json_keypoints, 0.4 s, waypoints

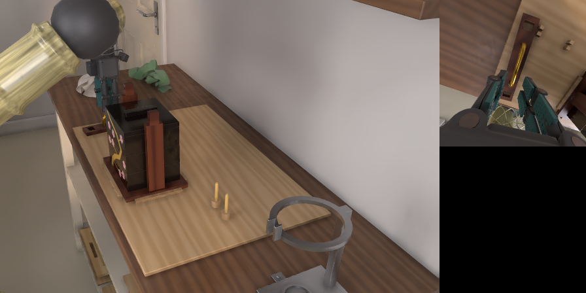R 528 324 956, 0 -1 -100, 32 -95 1, 34. Base. Camera 524 -967 1517, 23 84 -49, 97 -25 4
{"arm": {"points": [528.2, 324.9, 1076.1, 519.2, 349.1, 955.8, 536.5, 298.2, 956.3]}, "base": [0.0, 0.0, 0.000]}

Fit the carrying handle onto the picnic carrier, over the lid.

{"arm": {"points": [531.0, 322.1, 1035.3, 522.1, 348.0, 915.4, 539.3, 297.1, 915.1]}}
